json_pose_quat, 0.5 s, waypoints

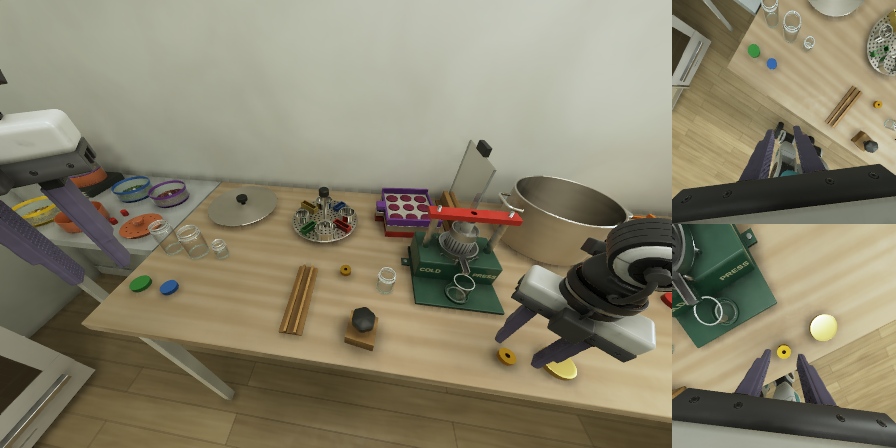R 313 -337 61, 0 0 -100, -71 -70 0, 48. L 333 301 277, 0 0 -100, 57 -82 0, 36. Base. Head 0 41. Camera 154 0 501, 75 0 -66, 0 -100 0
{"right": {"position": [0.313, -0.337, 0.061], "rotation": [0.001, -0.923, 0.385, -0.001], "gripper": 0.048}, "left": {"position": [0.333, 0.301, 0.277], "rotation": [0.001, 0.954, 0.299, 0.002], "gripper": 0.036}, "base": [0.000, 0.000, 0.000], "head": [0.001, 0.722]}

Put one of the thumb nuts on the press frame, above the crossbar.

{"right": {"position": [0.313, -0.336, 0.016], "rotation": [0.001, -0.923, 0.384, -0.001]}, "left": {"position": [0.333, 0.302, 0.277]}}
